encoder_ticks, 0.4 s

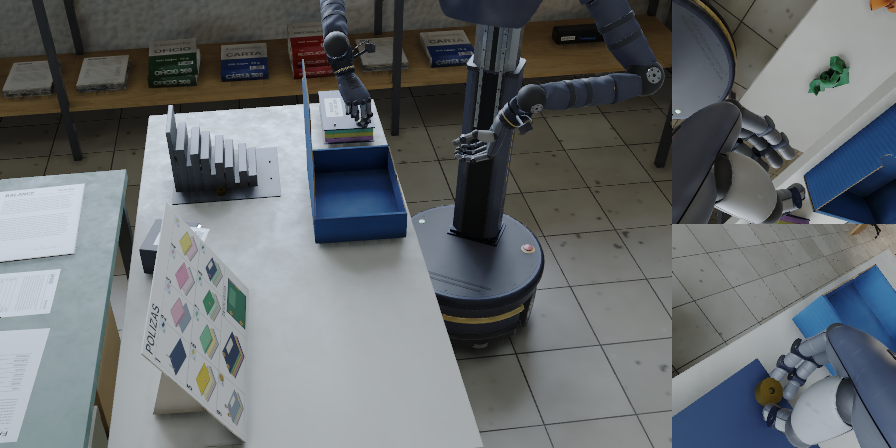R joints -39 58 0 122 67 -40 -40, 284 -284 866, 1 -1 -100, 58 81 0, 16, tips 16 31 124, 24 67 126, 6 56 122, -10 43 55, -22 42 51. L joints 8 42 -47 118 49 -52 157, 389 42 916, 33 -92 -21, 7 -20 98, 24, tips 15 -28 124, 21 -66 125, 4 -66 125, -12 -67 122, -28 -69 109. Torso joints 822. Base. Camera 2092 494 2046, -71 -34 -62, -42 91 -2
1600,2704,2045,3441,2807,1596,1597,16,16,31,124,24,67,126,6,56,122,-10,43,55,-22,42,51,2142,2525,1517,3393,2601,1456,3835,24,15,-28,124,21,-66,125,4,-66,125,-12,-67,122,-28,-69,109,822,0,0,2048

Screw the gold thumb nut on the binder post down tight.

1604,2717,2039,3441,2826,1592,1578,40,16,19,124,24,78,125,6,76,125,-10,42,59,-22,41,54,2142,2525,1517,3393,2601,1456,3835,24,15,-27,124,21,-66,125,4,-66,125,-12,-67,122,-28,-69,109,822,0,0,2048
